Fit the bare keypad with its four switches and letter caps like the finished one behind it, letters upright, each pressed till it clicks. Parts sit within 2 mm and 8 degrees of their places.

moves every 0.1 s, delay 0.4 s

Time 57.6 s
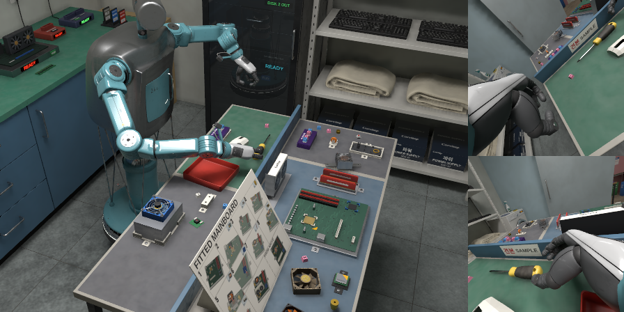C535 R526771641536555576590500457045t515517624i521577625m504577625e414748617 L522753747500600500408500539013t517473606i517433608m506456574e497722828

R508515515
R508516514500501500500e508504507
R506514511
R503509506
R502507504 L500500500
R501504502
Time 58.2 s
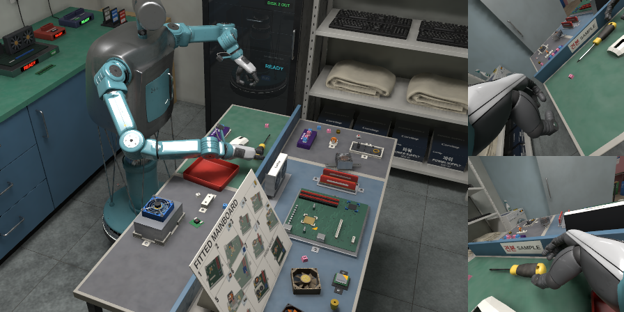C535 R528775646536555576590500457045t515517624i521577625m504577625e416750619 L522753747500600500408500539013t517473606i517433608m506456574e497722828

hold
hold
hold
hold
Rt500505500i500495500m500495500
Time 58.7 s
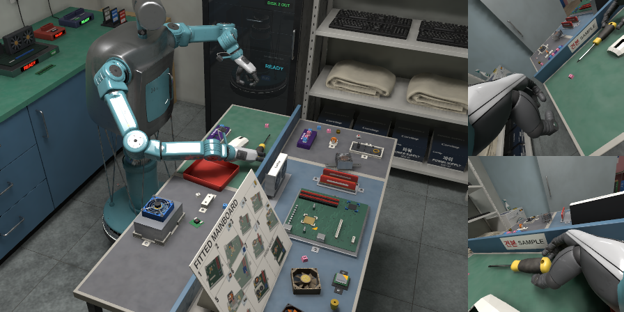C535 R530780649537554575590500456045t515517624i521577625m504577625e418752622 L522753747500600500408500539013t517473606i517433608m506456574e497722828

hold
Rt500505500m500495500
Rt500505500i500496500m500495500
Ri500496500m500495500
Rt500504500i500496500m500495500
Rt500504500i500496500m500495500
Rt500505500i500496500m500495500
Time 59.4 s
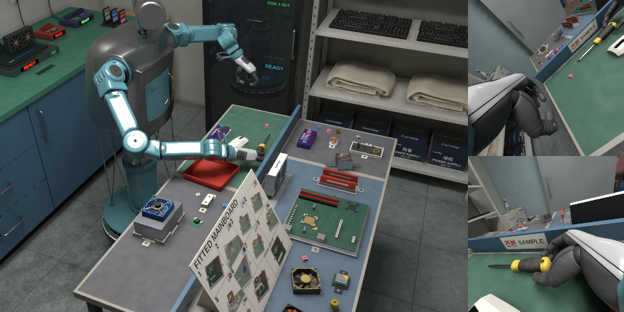C535 R530780649537555575590500456036t515521624i521572625m504572625e418752622 L522753747500600500408500539013t517473606i517433608m506456574e497722828

Rt499505500i500496500m500495500
Rt499500500i500496500m500500499
Ri500495500m500501499
Ri500495500
Ri500495500
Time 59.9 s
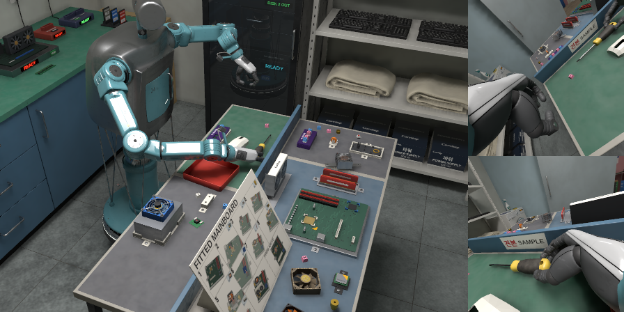C535 R530780649537555575590500456024t516526625i521565625m504566626e418752622 L522753747500600500408500539013t517473606i517433608m506456574e497722828

Rt501511497i500496498m500497499
Rt502527491i499487494m500492497
Rt504540483i499478489m500488495
Rt505540482i499474488m501487495
hold
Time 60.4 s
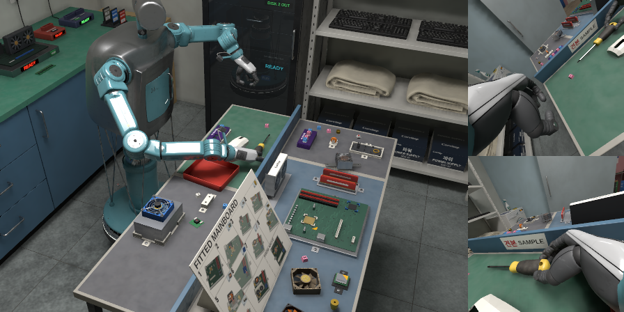C535 R530780649537554575590500456024t515524625i521561626m504566625e418752621 L522753747500600500408500539013t517473606i517433608m506456574e497722828

hold
Ri500474488m500488495
hold
R500500500
R500498500
